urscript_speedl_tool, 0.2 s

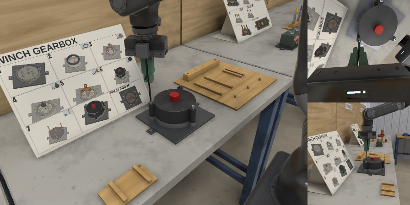R -34 309 608, 0 100 -2, 96 0 -27, 4. Camera 464, -3 55 84, 100 6 0

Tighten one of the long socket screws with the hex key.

speedl(in_tool([0.001, 0.002, 0.002, -0.03, -0.01, -1.95]), a=5)
rq_move(255)
